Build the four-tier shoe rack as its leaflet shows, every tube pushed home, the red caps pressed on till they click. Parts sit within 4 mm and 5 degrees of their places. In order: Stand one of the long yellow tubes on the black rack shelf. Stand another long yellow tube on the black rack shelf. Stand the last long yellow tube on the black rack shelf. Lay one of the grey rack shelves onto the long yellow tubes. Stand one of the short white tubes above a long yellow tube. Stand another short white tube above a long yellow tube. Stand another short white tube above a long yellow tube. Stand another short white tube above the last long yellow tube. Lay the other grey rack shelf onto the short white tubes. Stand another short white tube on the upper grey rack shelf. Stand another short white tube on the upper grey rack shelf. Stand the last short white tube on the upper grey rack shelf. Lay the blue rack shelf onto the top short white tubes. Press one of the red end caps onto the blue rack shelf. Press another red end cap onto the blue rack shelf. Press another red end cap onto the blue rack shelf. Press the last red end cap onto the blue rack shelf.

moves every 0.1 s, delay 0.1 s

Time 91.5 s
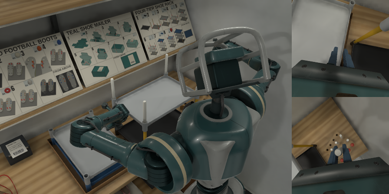C536 R594702605486589543595500531015e641661517 L453743510465584542577500564018e444667424

R489454478500499500500 L504502504
R484462468500496500500
R479472460500493500500
R476484455499492500500
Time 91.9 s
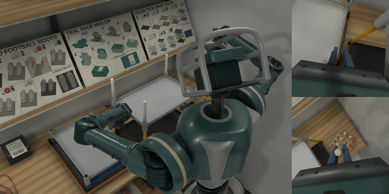C536 R588685591484589543593499536015e644659514 L454743511465584542577500563018e445667425

R476493452499492501500
R475498450499493501500
R474500450499493500500
R474502450499493500500
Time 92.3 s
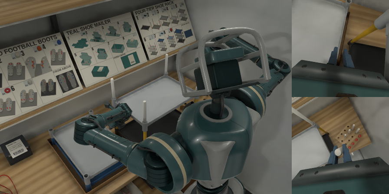C536 R578683570480589541589499546015e649659510 L454743511465584542577500563018e445667425

R476503453499494500500
R481509464499495501500
R487515475499496501500
R493512487
